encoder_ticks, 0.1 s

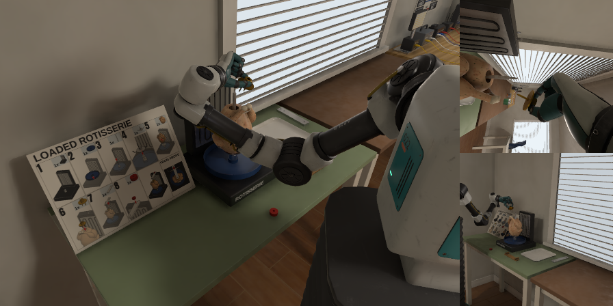R joints 33 13 87 -78 -109 3, 375 -464 1213, -71 -55 -44, 45 -83 32, 8, tips 16 30 124, 16 61 125, 7 45 63, -10 43 56, -22 42 51. Torso joints 459. Base. Camera 252 419 1609, 15 -79 -60, -98 -19 1
2426,2198,3039,1162,810,2080,8,16,30,124,16,61,125,7,45,63,-10,43,56,-22,42,51,459,0,0,2048

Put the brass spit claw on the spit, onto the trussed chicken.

2467,2207,2951,1160,818,2011,0,17,48,119,18,45,120,7,45,63,-10,43,56,-22,42,50,459,0,0,2048
